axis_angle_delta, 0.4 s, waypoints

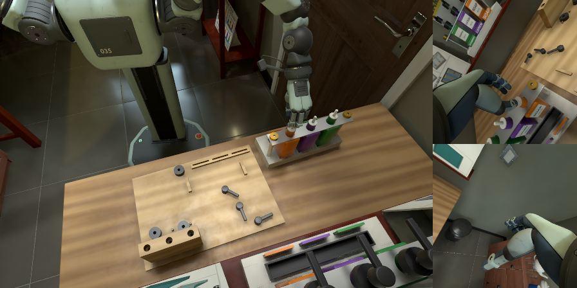R 475 -328 1239, 1 0 -100, 96 -29 0, 81, tips 13 -10 103, 18 89 104, 3 90 105, -11 90 102. L 399 497 987, 2 3 -100, -100 -6 -2, 23, tips 13 -22 104, 20 -57 105, 5 -57 105, -8 -34 55. Base. Camera 812 277 1536, -54 1 -84, 7 100 -3

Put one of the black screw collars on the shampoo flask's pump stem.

right position: 0.0 -0.1 0.0
left position: 1.7 -14.5 -5.4; rotation: -0.12 0.11 -0.99 4.0; gripper: 4.9; thumb: 0.0 1.3 0.0; index: 0.0 -1.3 0.0; middle: 0.0 -1.3 0.0; ring: 0.0 0.0 0.0
base: 0.0 0.0 0.0
